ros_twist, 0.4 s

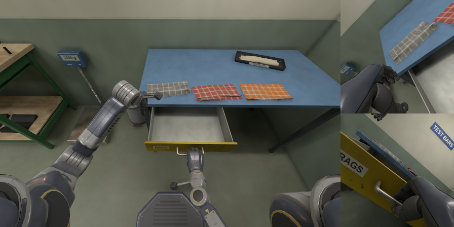R 362 -103 776, 57 -1 -82, 82 -1 57, 1, tips 14 38 124, 19 56 125, 4 53 125, -13 59 121, -28 63 109. L 532 132 962, 0 0 -100, -100 -2 0, 56, tips 15 -11 124, 21 -82 125, 4 -82 125, -13 -82 122, -28 -85 109. Base. Head 0 52. Camera 108 0 1463, 61 0 -79, 0 -100 0

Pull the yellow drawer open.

right_twist: {linear: {x: 0.000, y: 0.000, z: 0.000}, angular: {x: 0.00, y: 0.00, z: 0.00}}
right_gripper: {position: 0.028}
right_thumb: {thumb_x: 0.002, thumb_y: -0.035, thumb_z: 0.003}
right_index: {index_x: 0.005, index_y: 0.022, index_z: 0.001}
right_middle: {middle_x: 0.000, middle_y: 0.032, middle_z: -0.001}
right_ring: {ring_x: 0.000, ring_y: 0.017, ring_z: 0.000}
right_little: {little_x: 0.000, little_y: 0.015, little_z: 0.000}
left_twist: {linear: {x: 0.000, y: 0.000, z: 0.000}, angular: {x: 0.00, y: 0.00, z: 0.00}}
left_gripper: {position: 0.056}
left_thumb: {thumb_x: 0.000, thumb_y: 0.000, thumb_z: 0.000}
left_index: {index_x: 0.000, index_y: 0.000, index_z: 0.000}
left_middle: {middle_x: 0.000, middle_y: 0.000, middle_z: 0.000}
left_ring: {ring_x: 0.000, ring_y: 0.000, ring_z: 0.000}
left_little: {little_x: 0.000, little_y: 0.000, little_z: 0.000}
cmd_vel: {linear: {x: 0.000, y: 0.000}, angular: {z: 0.000}}
head: {pan: 0.00, tilt: 0.00}
